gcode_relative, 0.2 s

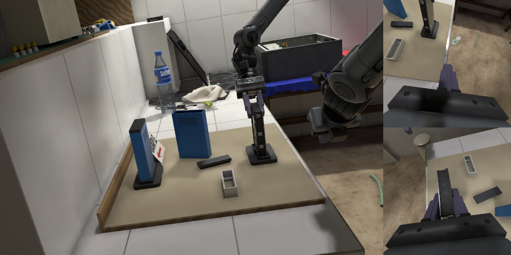R 430 -275 164, 0 73 -68, 100 -1 0, 30. L 316 26 179, 0 -73 -69, -100 1 0, 0. Base. Camera 578 836 529, 5 -94 -33, -99 0 -16

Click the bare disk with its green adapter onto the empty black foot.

T1 G91 G1 X-0.4 Y0.0 Z-3.6 A0.0 B0.0 C0.0 S0.2
T2 G91 G1 X0.0 Y0.0 Z0.0 A0.0 B0.0 C0.0 S0.5
